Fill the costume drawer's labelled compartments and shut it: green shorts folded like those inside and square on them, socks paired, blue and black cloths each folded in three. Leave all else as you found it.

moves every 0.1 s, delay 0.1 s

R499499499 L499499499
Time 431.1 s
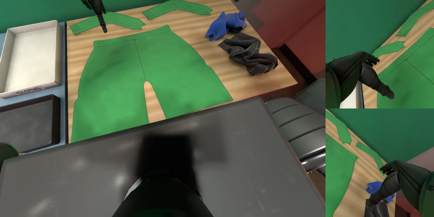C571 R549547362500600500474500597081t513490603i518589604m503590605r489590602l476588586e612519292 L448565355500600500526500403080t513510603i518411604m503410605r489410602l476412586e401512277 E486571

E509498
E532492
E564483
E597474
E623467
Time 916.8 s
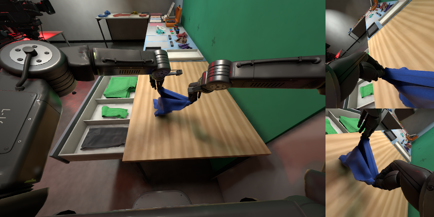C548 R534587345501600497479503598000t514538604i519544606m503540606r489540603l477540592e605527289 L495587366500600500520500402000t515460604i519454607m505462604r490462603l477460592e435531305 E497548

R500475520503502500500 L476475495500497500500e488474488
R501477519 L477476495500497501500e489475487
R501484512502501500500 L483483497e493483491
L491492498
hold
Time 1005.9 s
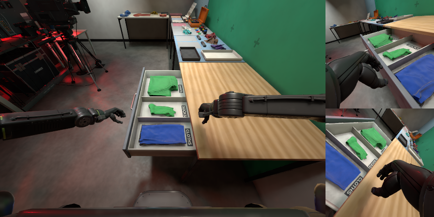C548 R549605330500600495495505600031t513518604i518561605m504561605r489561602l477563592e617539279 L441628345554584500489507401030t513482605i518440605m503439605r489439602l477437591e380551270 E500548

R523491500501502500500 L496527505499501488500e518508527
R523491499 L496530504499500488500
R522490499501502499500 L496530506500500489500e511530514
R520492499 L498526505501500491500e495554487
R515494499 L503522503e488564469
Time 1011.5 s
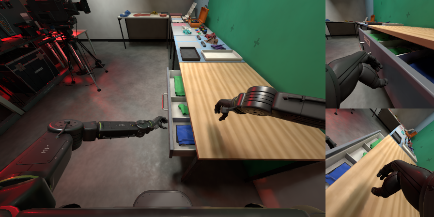C548 R566599330500600497499503600031t513518604i518561605m504561605r489561602l477563592e626543262 L507652350570571501491510401030t513482605i518439606m503439605r489439602l477437591e417587296 E500548

L531499499e525501510
L530499499e526501510
L530499499e526501508
L528499500i501494500e525502506
L526499499e523502505
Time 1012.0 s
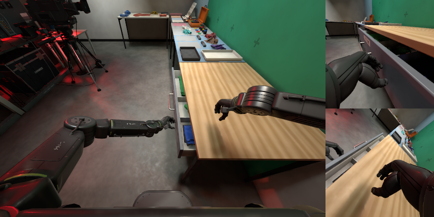C548 R566599330500600497499503600031t513518604i518561605m504561605r489561602l477563592e626543262 L519652350570571501491510401030t513482605i518439606m503439605r489439602l477437591e427587300 E500548

L524500499e521502504
L523499499
L520499499
L518499499i502495501
L516499499e513506499
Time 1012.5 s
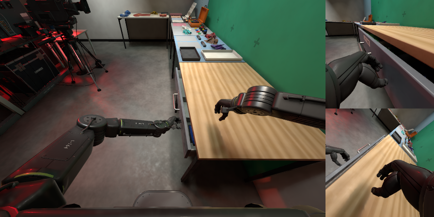C548 R565599330500600497499503600031t513518604i518561605m504561605r489561602l477563592e626543262 L528652351570571501491510401030t513482605i517438605m503439605r489439602l477437591e435588302 E500548

L514499499e512507498
L510499499
L506499499i502496500
hold
hold
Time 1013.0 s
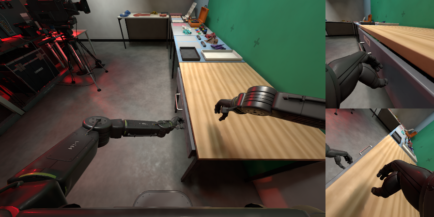C548 R565599330500600497499503600031t513518604i518561605m504561605r489561602l477563592e625543262 L534652351570571501491510401030t513482605i518438605m503439605r489439602l477437591e439590301 E500548

hold
L505499499
L507499499
L510499499
L510499499i502497501
L510499499
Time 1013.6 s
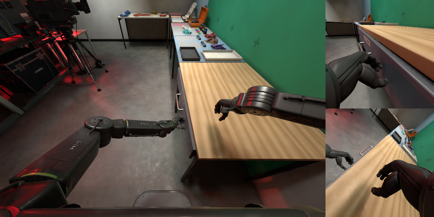C548 R565599330500600497499503600031t513518604i518561605m504561605r489561602l477563592e626543262 L535652351570571501491510401030t513482605i518439605m503439605r489439602l477437591e440590301 E500548

L510499499
L510499498i501496501
L510499498
hold
hold
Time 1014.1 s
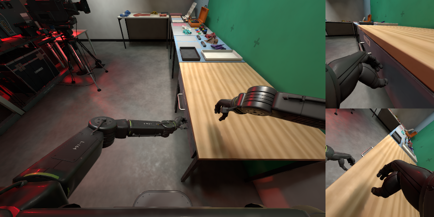C548 R565599330500600497499503600031t513518604i518561605m504561605r489561602l477563592e626543262 L539652351570571501491510401030t513482605i517440605m503439605r489439602l477437591e444590302 E500548

Li502496501
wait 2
R500498499t500494500i500506500m500506500r500506500l500506500 L496499497t500506500i502489501m500495500r500495500l500495500
R500496499t500488500i500512500m500512500r500512500l500512500 L488498496t500511500i503482500m500489500r500489500l500489500
R500495499t500484500i500516500m500516500r500515500l500515498 L481497497t500516500i503475498m500485500r500486500l501489500
R499494499t500482500i500517500m500517500r500517500l500514496 L477497497t500517500i500483498m500483500r500484500l500485497
R498494499t500482499i500513500m500517500r500516500l500512495 L475497497t500518499i498491500m500482500r500485500l500486494e478495500
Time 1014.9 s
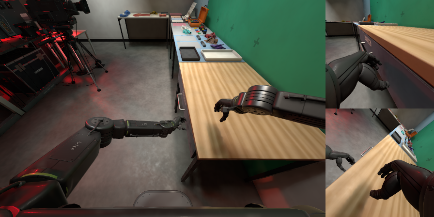C548 R565599330500600497499503600052t513507604i518572605m504572605r489572602l476575592e625543261 L535652350570571501491510401053t512492605i520422606m503429605r489429602l477427592e439590301 E500548

R498494499i500508500m500512500r500510500l500509496 L475496497t500513498i498497500m500487500r500486500
R499495499i500506499r500507500 L477493496500500501500i499497500l500494497
R500495499 L478489494500500504500l500499500
R500495499 L478486493500500505500l500500501
R499495499 L478485492499500505500l499500500
